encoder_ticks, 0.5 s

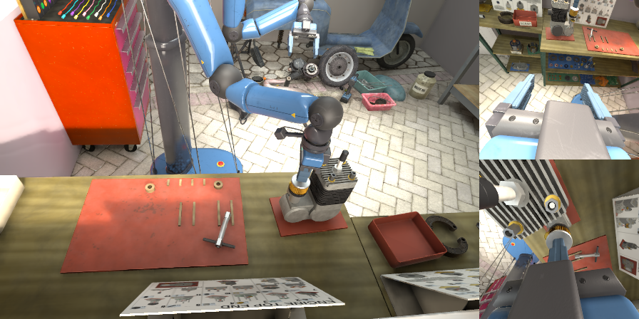R joints 18 33 76 0 -109 -34, 595 -383 201, 1 0 -100, 28 -96 0, 0. L joints 30 -6 126 63 -111 -68, 408 189 278, 33 -77 -54, -92 -39 0, 94. Torso joints 775. Base. Camera 612 -946 803, -24 65 -72, 90 43 8
2254,2424,2914,2052,808,1658,0,2388,1979,3477,2765,788,1279,94,775,0,0,2048

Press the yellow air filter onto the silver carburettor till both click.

2255,2421,2890,2052,835,1656,0,2384,1981,3475,2763,790,1280,94,775,0,0,2048
